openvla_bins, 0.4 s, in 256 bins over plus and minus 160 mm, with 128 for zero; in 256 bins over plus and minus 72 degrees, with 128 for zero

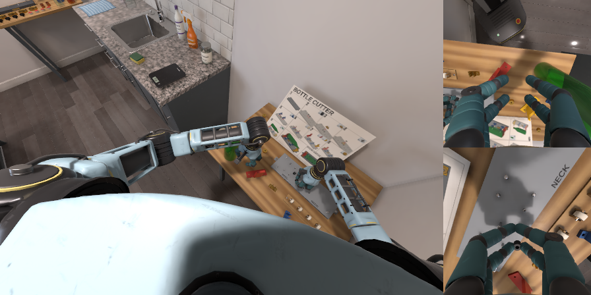R 401 170 744, 0 45 89, -31 85 -43, 0, tips 19 -9 128, 19 4 127, -19 12 130, -19 -12 130. L 110 46 653, 0 44 90, -73 -61 30, 26, tips 18 21 131, 19 -21 131, -19 -21 131, -19 20 131. Base. Camera 804, 0 -45 -89

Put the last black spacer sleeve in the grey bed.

143 122 138 128 128 128 0 128 129 127 128 127 127 128 127 127 128 129 127 128 128 128 128 128 128 58 128 128 128 128 128 128 128 128 128 128 128 128 128 128 128
